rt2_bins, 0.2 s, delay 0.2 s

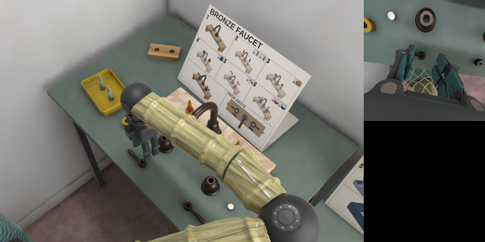R 539 -266 99, -1 -1 -100, -61 -80 1, 48. Camera -13 -563 1129, 54 18 -82, 29 -96 -1

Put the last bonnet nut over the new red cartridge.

0 154 154 119 128 128 136 145
